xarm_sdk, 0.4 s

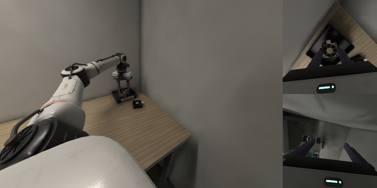R 397 -314 306, 0 0 -100, 0 -100 0, 128. L 387 675 35, 0 0 -100, 69 -72 0, 59. Base. Head 54 30. Camera 123 74 400, 50 70 -50, 81 -58 0
right.set_servo_cartesian([396.5, -314.2, 305.6, 180.0, 0.0, 0.0])
right.set_gripper_position(850)
left.set_servo_cartesian([386.7, 675.0, 35.3, -179.7, 0.1, 43.5])
left.set_gripper_position(392)
base.move(0.0, 0.0, 0.0)
head.move(54.5, 30.2)

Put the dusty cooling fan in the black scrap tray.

right.set_servo_cartesian([396.4, -314.4, 305.6, 180.0, 0.0, 0.0])
left.set_servo_cartesian([386.7, 675.2, 19.2, -180.1, 0.0, 43.5])
left.set_gripper_position(354)
base.move(-0.1, 0.0, 0.0)
